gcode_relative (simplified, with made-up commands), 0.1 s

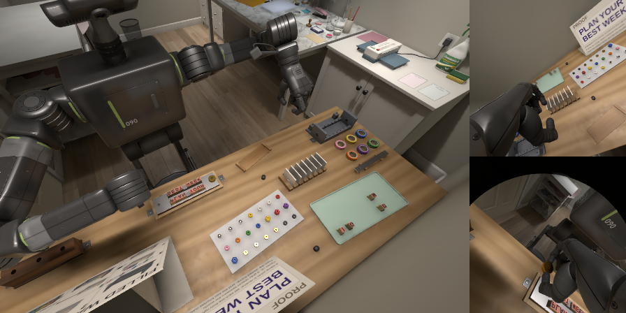R 262 -127 99, -1 0 -100, -100 -6 1, 11, tips 17 29 106, 18 64 108, 6 45 64, -10 42 58, -21 41 52. L 322 399 241, 0 0 -100, -100 0 0, 17, tips 17 -24 107, 17 -69 107, 6 -44 74, -10 -40 66, -21 -39 59. Base. Camera 661 -32 694, -49 33 -81, 55 84 0

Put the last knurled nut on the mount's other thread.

T1 G91 G1 X2.4 Y9.8 Z-13.7 A-0.1 B0.2 C2.6 S0.0
T2 G91 G1 X0.0 Y0.0 Z0.0 A0.0 B0.0 C0.0 S17.6
